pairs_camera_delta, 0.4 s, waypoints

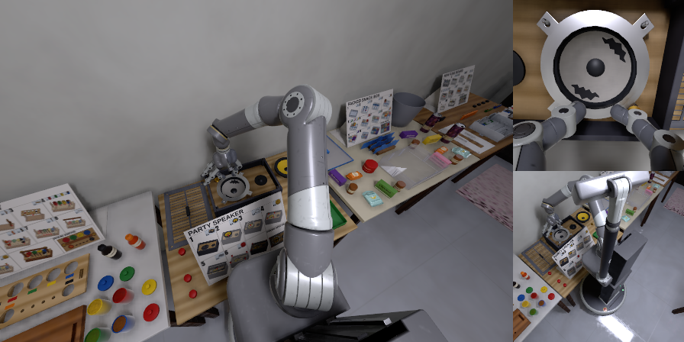R -146 17 960, 1 64 77, -94 27 -22, 31, tips 0 -28 176, 30 124 157, 0 26 178, -30 124 157. Base. Camera 940, 0 -64 -77

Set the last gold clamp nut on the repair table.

position x=-64 y=+4 z=+3 rotation rx=-0.1 ry=-1.2 rz=-0.9 thumb thumb_x=+0 thumb_y=+0 thumb_z=+0 index index_x=+0 index_y=-1 index_z=+1 middle middle_x=+0 middle_y=+0 middle_z=+0 ring ring_x=+0 ring_y=+0 ring_z=+0
